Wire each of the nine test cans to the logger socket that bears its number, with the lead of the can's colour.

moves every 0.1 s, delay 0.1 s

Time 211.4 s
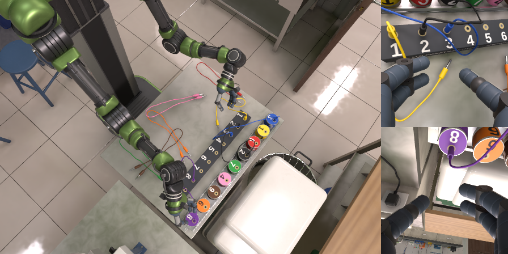C570 R499786261539585464545517588036t500473646i512526647m488526646e426762357 L544804388512579440414478454036t500527646i512474647m488474647e481787472

L478530501491541463500
L486542499491539465500
L491551496493533471500
L496552493495524479500
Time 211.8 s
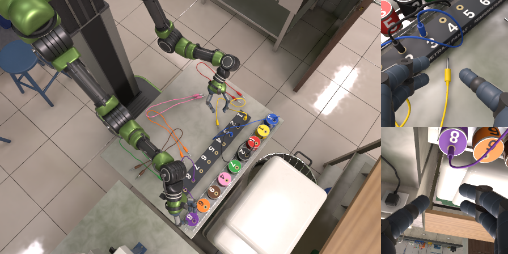C570 R499786261539585464545517588036t500473646i512526647m488526646e426762357 L537815388511566426401516500036t500527646i512474647m488474647e475789474

L498545492497514487500
L500532493499507493500
L500519495
L500509498500501499500
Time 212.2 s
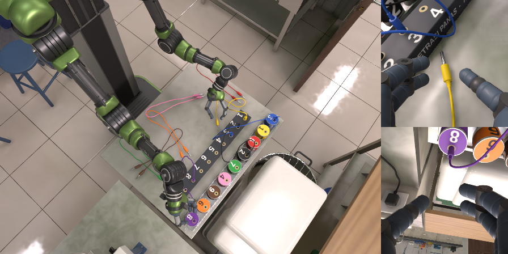C570 R499786261539585464545517588036t500473646i512526647m488526646e426762357 L536829385508562422406532516036t500527646i512474647m488474647e475789473

hold
hold
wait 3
L500507498498500499500t500495500i500505500m500505500
L501514496496500499500
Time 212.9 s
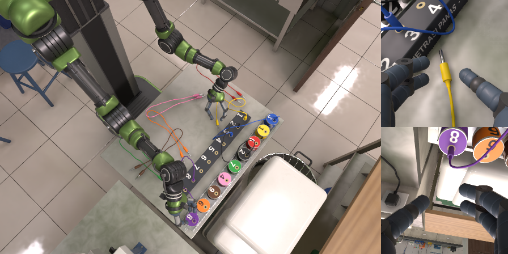C570 R499786261539585464545517588036t500473646i512526647m488526646e426762357 L537831385508562422407532516036t500527646i512474647m488474647e476789473

L501518494t500495500i500505500m500505500
L501517494t500495500i500505500m500505500
L500512496t500495500i500505500m500505500
L500507498t500495500i500505500m500505500
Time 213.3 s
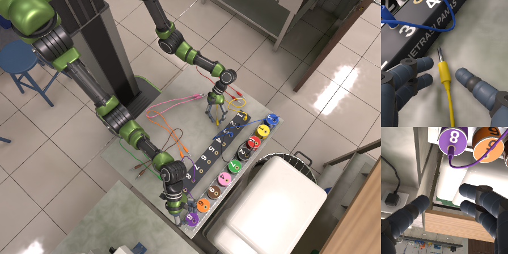C570 R499786261539585464545517588036t500473646i512526647m488526646e426762357 L537836383508559419407533515025t500521645i512479647m488479647e477788472

L500506500t500497501i500505500m500505500
Lt500497501i500505500m500505500
Lt500498501i500505500m500505500
Lt500498501i500505500m500505500
